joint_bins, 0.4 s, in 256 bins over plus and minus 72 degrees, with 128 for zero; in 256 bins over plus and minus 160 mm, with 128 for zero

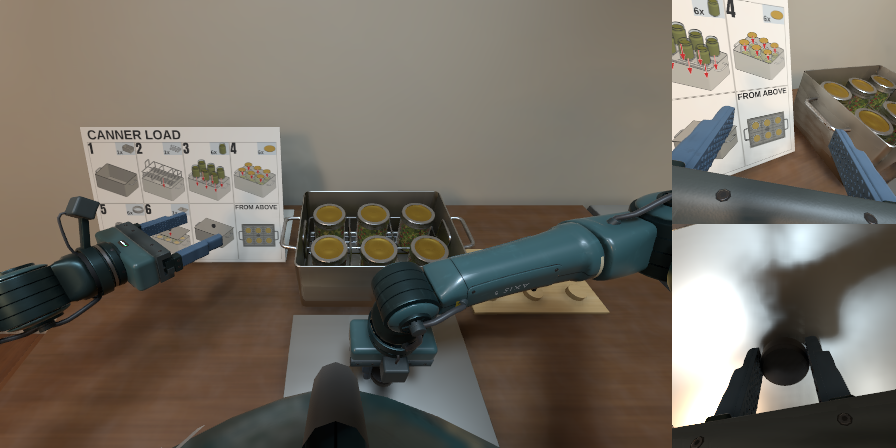R joints 79 30 -105 128 -109 80 100, 283 -75 40, -1 0 -100, 0 -100 0, 39. L joints -9 80 -13 129 -165 8 54, 458 239 183, 79 -55 -26, -57 -82 0, 88. Torso joints 406. Base. Head 0 43. Camera 113 0 520, 73 0 -68, 0 -100 0

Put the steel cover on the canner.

142 130 143 134 151 138 128 47 129 126 126 127 128 128 126 203 132 128 128 128 128 128
